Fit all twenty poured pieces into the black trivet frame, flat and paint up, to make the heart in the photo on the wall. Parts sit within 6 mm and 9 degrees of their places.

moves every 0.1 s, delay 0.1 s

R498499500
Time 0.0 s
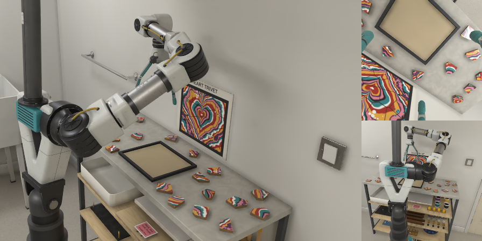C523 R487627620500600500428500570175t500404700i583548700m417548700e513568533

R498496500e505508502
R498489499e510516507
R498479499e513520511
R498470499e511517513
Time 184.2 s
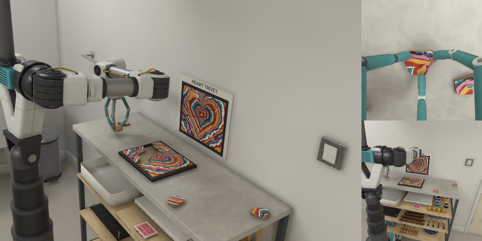C523 R438684662500600501495499600044t500473699i525514699m475515699e490606581

R540499427499464500500
R540499427499464500500
R540499427499464500500
R540499427499463499500
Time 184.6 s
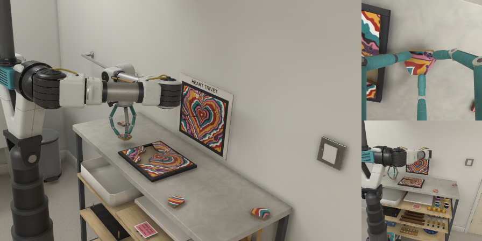C523 R450684642500600501461499592044t500473699i525514699m475515699e497604563

R540500428499463499500e507492412
R540500428499463499500
R539501430499465499500
R536503433499467500500
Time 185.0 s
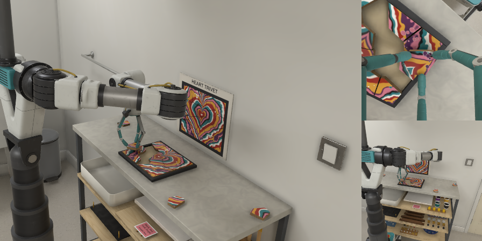C523 R463684619500600501428499570044t500473699i525514699m475514699e500603535

R530504445499472500500
R521503461499480500500
R512502477499488499500
hold
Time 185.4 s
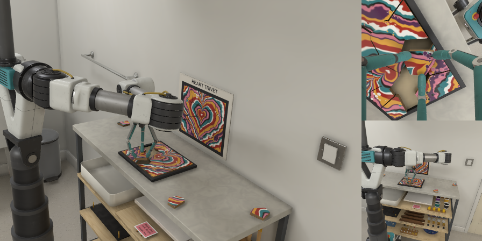C523 R473685600500600501410499543044t500473699i525514699m475514699e496602512

hold
hold
hold
hold
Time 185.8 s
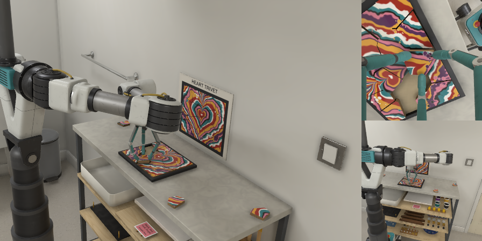C523 R475686597500600500408500539044t500473699i525514699m475514699e495602509

R498499500
R498500499
R498501499500499501500
R498502499
R498503500
R498503500500500500500
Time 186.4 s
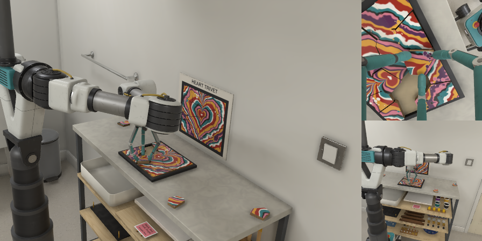C523 R475686597499600500408499538044t500473699i525514699m475514699e495602509

R498504500
R498504500
R499504500
R499503501
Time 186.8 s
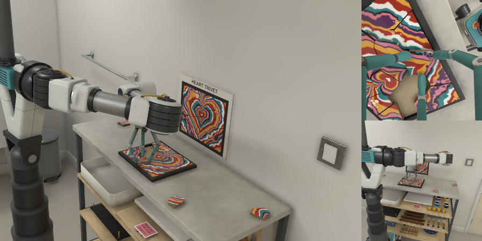C523 R475688597499600500408499538044t500473699i525514699m475514699e495603509

R499502501
hold
R498500500
hold
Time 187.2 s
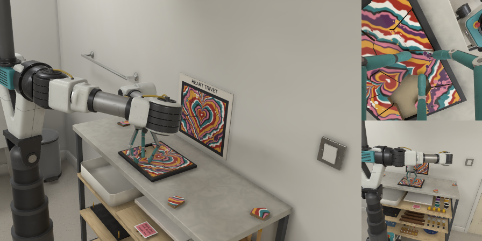C523 R475689597500600500408500538044t500473699i525514699m475514699e495603509

hold
Rt500507498i489494497m511494497
Rt500502500i495497499m505497499
Rt500496501i502501500m498501500
Rt500493501i505503500m495503500
Rm495503501
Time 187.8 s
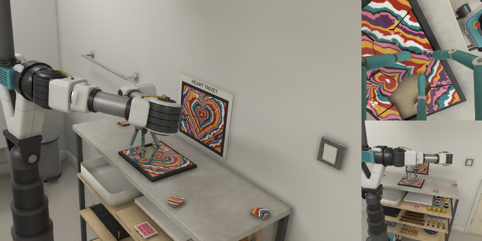C523 R475689597500600500408500538045t500471699i525514699m475514699e495603509

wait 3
R499498500
R499497500
R498494503
R496491507
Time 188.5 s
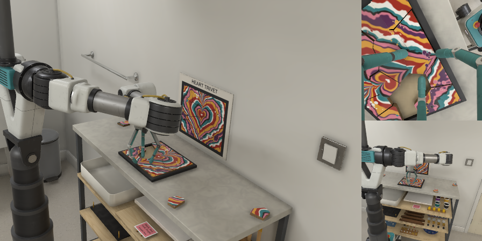C523 R475689597500600500408500538056t500466699i529517699m470517700e495603509

R492489520
R486490538e510497541
R480493556e513497560
R476496570500499500500e511499577
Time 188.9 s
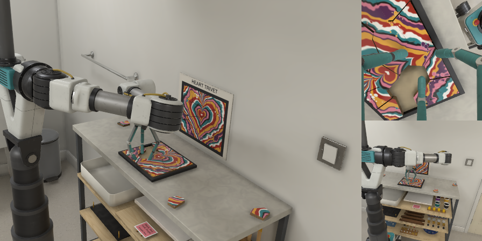C523 R473686602500600500408499538056t500466699i529517699m470517700e497603514

R473498577e506500585
R471498580
R471498581
R470499581501499499500
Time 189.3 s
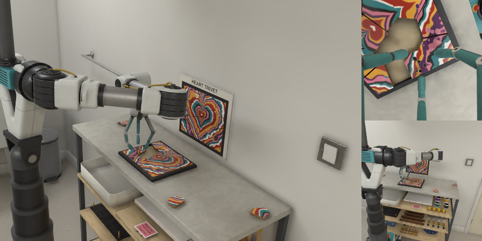C523 R466686625499600500407500538056t500466699i529517699m470517700e500602541

R470499581
R470499582
R471498582501499500500e472503575
R471498581e466500575
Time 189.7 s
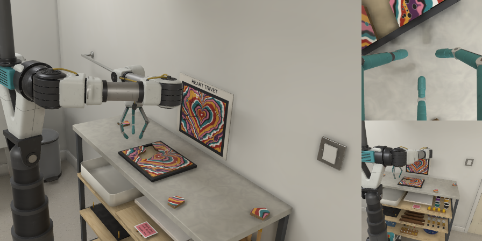C523 R458686651500600499407500537056t500466699i529517699m470517700e495604568

R471498581
R471498581
R472499579501499499500
R473499574
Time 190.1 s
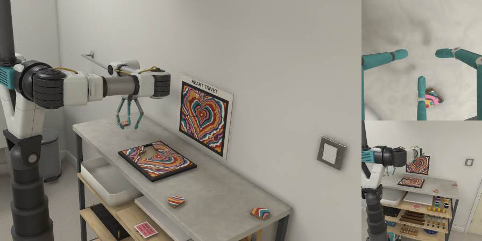C523 R449685677500600499407500536056t500466699i529517699m470517700e483604592

R477499561
R483499543
R490499525
hold
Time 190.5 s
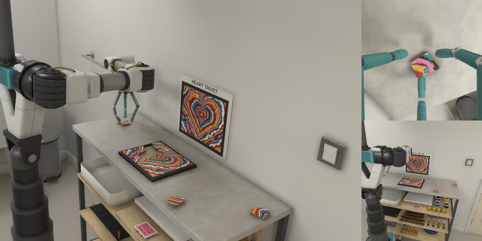C523 R442685698500600499406500535056t500466699i529517699m470517700e468605610

hold
R499499501501500500500
R499499500
hold
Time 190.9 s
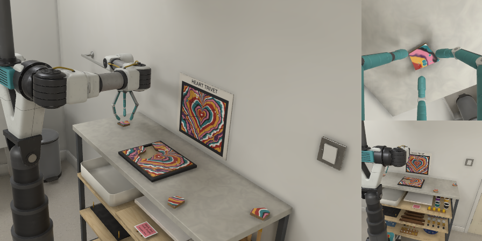C523 R441685701500600500406500535056t500466699i529517699m470517700e466605612

hold
R498502499t500502500i498499500m503498499
R498505500t500507499i492496499m509495498
R498509500t500502500i498499500m503499500
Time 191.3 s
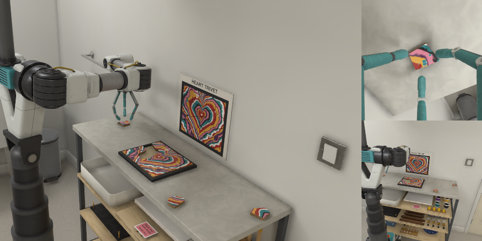C523 R441686701500600500406500535053t500467699i528516699m472516699e466605612

R498512500i501501501m498501501e497504502
R498513500
R498512500t500499500m498501500
R498509500
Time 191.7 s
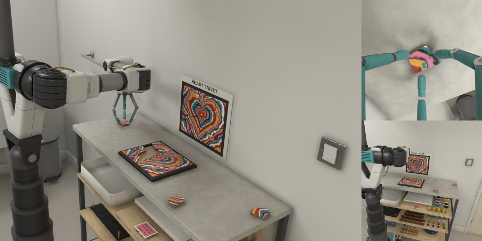C523 R441690701500600500406500535051t500468699i527516700m472516700e466607612

R499506500
R499503500
hold
hold
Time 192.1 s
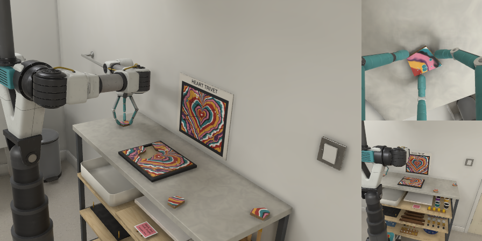C523 R441692701500600500406500535051t500468699i527516700m472516700e465608612

hold
Rt500502500i497498500m502499500
Rt500508500i492495500m507496500
Rt500512500i489493500m510494500
Rt500507500i494496500m505497500
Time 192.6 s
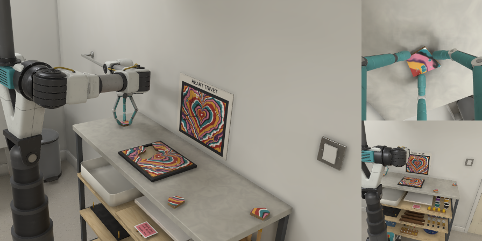C523 R441692701500600500406500535042t500473700i523514701m476514700e465608612

Rt500502499i494497498m505497498
Rt500503498i492495496m508495497
Rt500503498i493496497
R499500499t500505498i492496497m509495497
R499498499t500506498i491495497m510494497
R499497499
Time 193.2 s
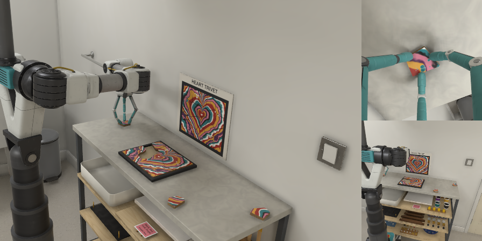C523 R441692701500600500406500535035t500476698i520511699m478513699e465608612

R499496500
R499493500
R499490500
R499483498500501500500
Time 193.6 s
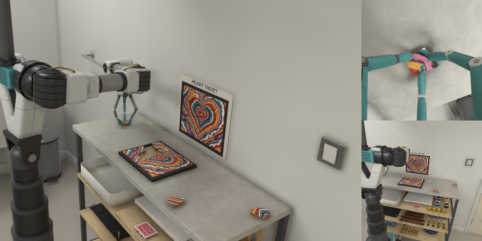C523 R441691701500600500406500535035t500475698i519510698m478513699e465608612

R502478494500504500500
R509479481500514500500
R518485465500525500500e532492471
R527492448499538500500e543495456
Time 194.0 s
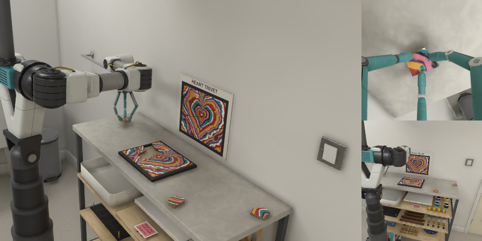C523 R442685699500600500408500539035t500475698i519510698m478513699e468605610

R535496436499548501500e549496444
R538498428499554501500
R540499425499556501500
R540499424499557500500
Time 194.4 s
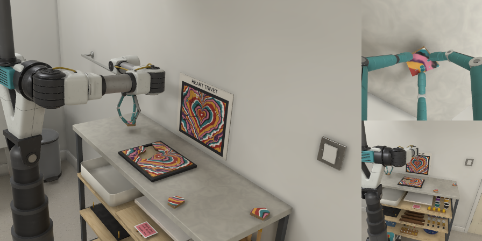C523 R452684681500600501435500576035t500475698i519510698m478513699e482603594

R540499425499557500500
R540499425499557500500e530501423
R539500425499557500500e525499420
R537502429499554500500
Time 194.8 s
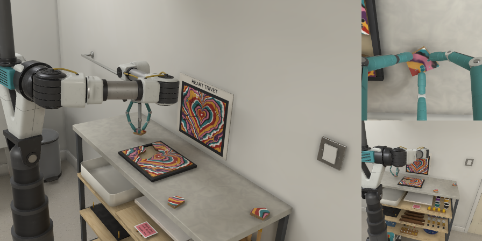C523 R465684657500600501491499600035t500475698i519510698m478513699e495604570

R534504435499549500500
R525504451499537500500
R516503468499525500500
R507501484499513500500
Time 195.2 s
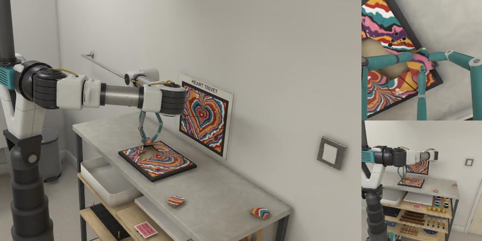C523 R476685636500600501545500590035t500475698i519510698m478513699e499605547

R502500493499506500500
hold
hold
hold
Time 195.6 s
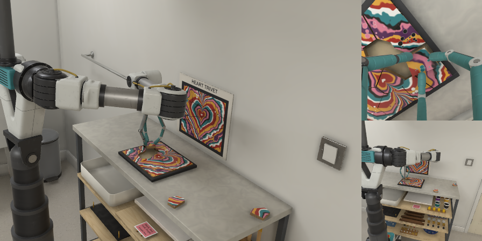C523 R478686632500600500555500584035t500475698i519510698m478513699e500605543

hold
R498498501
R497499502
R497499503500500499500
R496500503
R497501502500499499500
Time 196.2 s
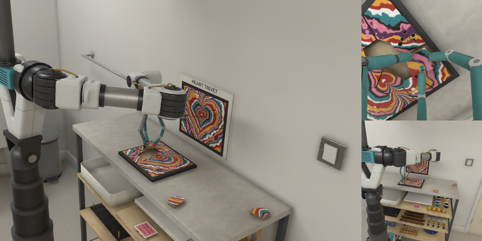C523 R478686632500600500555500584035t500475698i519510698m478513699e500605544

R497502501
R498503501
R498503500
R498504500
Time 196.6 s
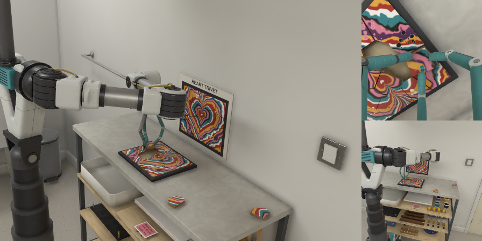C523 R478687633501600500554500584035t500475698i519510698m478513699e499606545

R498504500
R499505500
R499504501
R499503502
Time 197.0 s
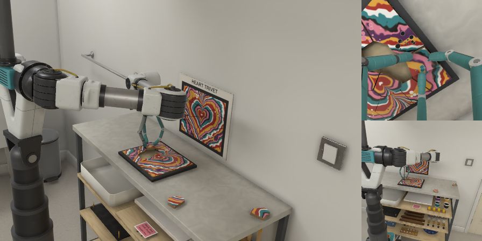C523 R478688633501600500554500584035t500475698i519510698m478513699e499606545

hold
hold
hold
hold
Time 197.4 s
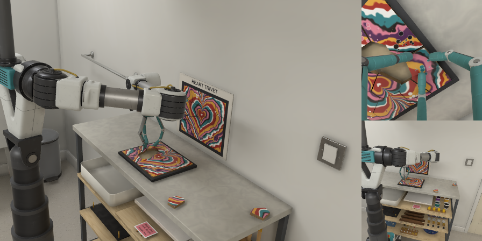C523 R478689633501600500554500584035t500475698i519510698m478513699e499607545

Rt500505499i493497498m508495497
Rt500499500i500501500m502498499
Rt500493501i508505501m495502500
Rt500491501i510507501m493504501
hold
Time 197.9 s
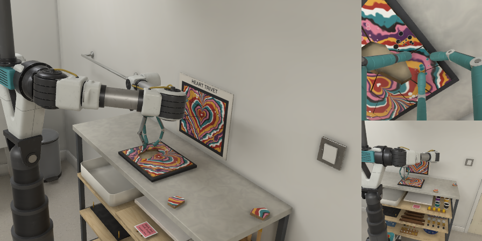C523 R478689633501600500554500584042t500471699i523513699m476513699e499607545

hold
R499498500
R499496500
R500494498
R503490494
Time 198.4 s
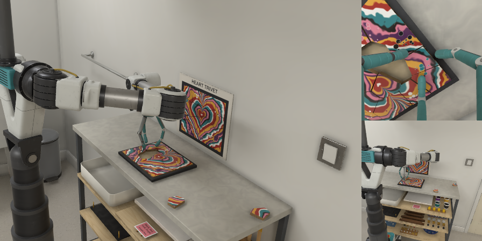C523 R478689633501600500554500584053t500467699i528517699m471517700e499607545

R513489484500502500500
R527490470500503500500e501493463
R541493456500504500500e500492446
R551496445500505500500e497492436
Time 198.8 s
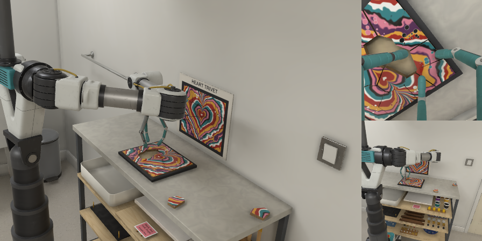C523 R481686630501600500555500583054t500467699i528517699m471517700e500605540

R556498438500505500500e493494431
R559498436500506500500e489495432
R559498435500506499500e487494438
R560498435500506499500
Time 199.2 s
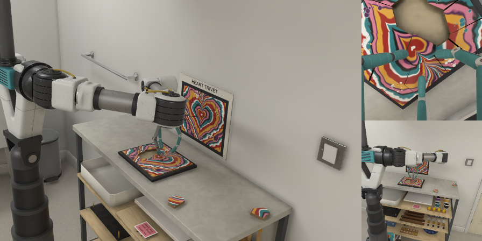C523 R498686611500600500560500580054t500467699i528517699m471517700e498603520

R560499435500505499500
R560499436500505500500
R560499435499505500500
R559499435499506500500
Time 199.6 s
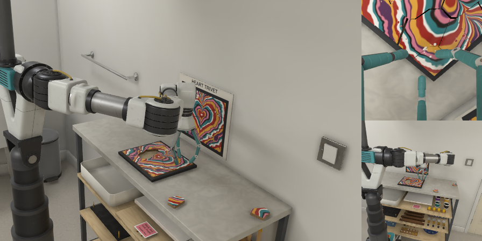C523 R518685591500600501564499577054t500467699i528517699m471517700e493602502

R559498435499506499500
R559498435500506499500e488495476
R560498435500506499500
R560498435500506499500
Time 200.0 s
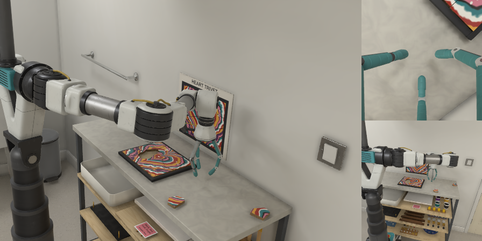C523 R537686570500600500569500572054t500467699i528517699m471517700e488601492

R560498435500506499500
R559498435499505499500
R559498435499505500500
R559499435499505500500
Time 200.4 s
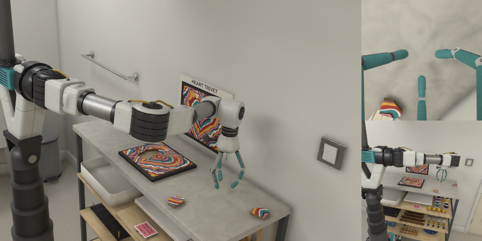C523 R556686550500600501573499568054t500467699i528517699m471517700e486600489

R558499438500506499500
R554499441500505499500e514502530
R544498451500505499500
R530497465
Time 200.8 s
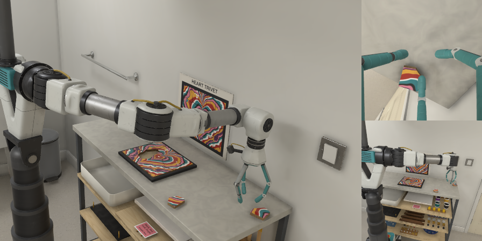C523 R575686530499600501577500563054t500467699i528517699m471517700e489601494

R516497480
hold
R501497496
R499498500499500499500
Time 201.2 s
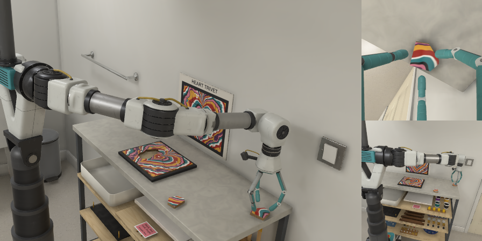C523 R583686520499600501579500561054t500467699i528517699m471517700e492601500

hold
hold
hold
R497498500
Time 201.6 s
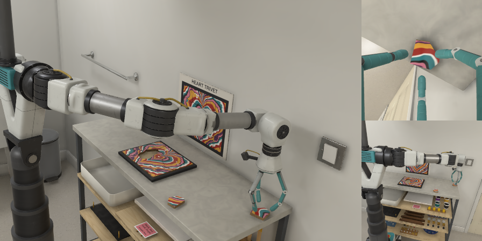C523 R583686520500600500579500561054t500467699i528517699m471517700e492601501

hold
R497497500
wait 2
R498501501
R498504502
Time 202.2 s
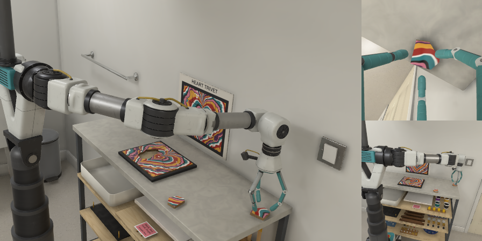C523 R583685520500600500579500561054t500467699i528517699m471517700e492601501

R499508503
R499510503
R498511502
R498511501
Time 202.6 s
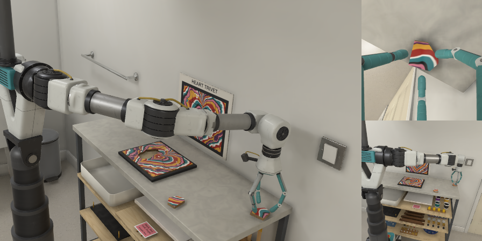C523 R584688521500600500579500561054t500467699i528517699m471517700e493602502

R497508500
R497505500
R497502501
hold
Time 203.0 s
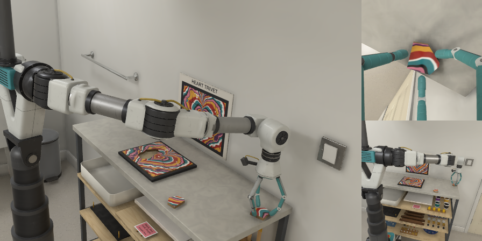C523 R584691521500600500579500561054t500467699i528517699m471517700e493603503

hold
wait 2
Rt500505500i496497500m505497500
Rt500511500i491494500m510494500
Rt500511500i490494500m511494500
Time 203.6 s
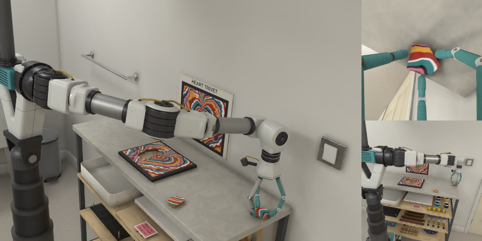C523 R584692521500600500579500561051t500468699i528516699m472516700e493603503

Rt500500499i499499500m502499499
Rt500505499i492496498m509495497
Rt500508498i489494497m512493496
R497499500t500510498i487493496m514493496
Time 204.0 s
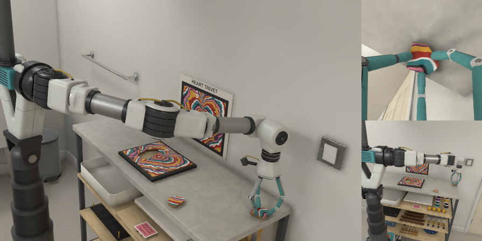C523 R584691521500600500579500561037t500475699i522513699m478512699e493603503

R497498500m514492496
R497497500
R497496500
R497493500
R497490500
R497485500
R495479502
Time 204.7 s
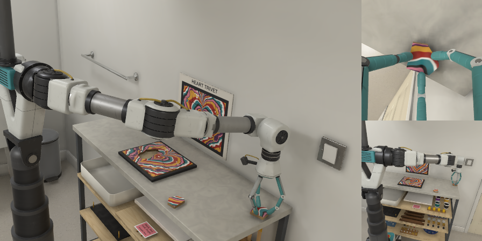C523 R584690521500600500579500561037t500475699i522513699m478512699e493603502

R487478510
R474481522
R459488536500499500500
R446494549500498500500
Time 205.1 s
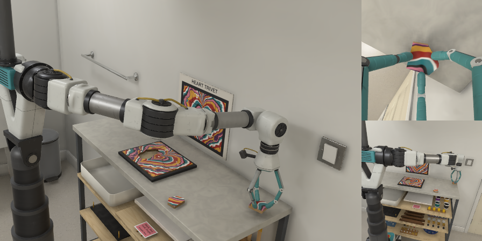C523 R580684525500600500579500561037t500475699i522513699m478512699e490601496

R438497557500498500500
R433498562500498500500
R431498564500498500500
R430499564501497501500e498498495
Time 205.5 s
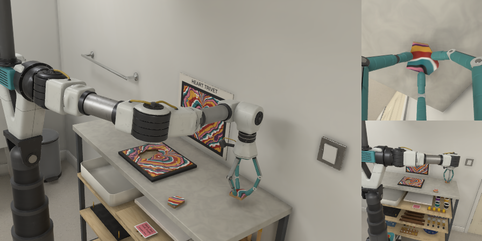C523 R564684540501600500578499563037t500475699i522513699m478512699e486600489

R431499564e501497501
R431499563501498501500
R431499564500498501500
R431499563500498501500
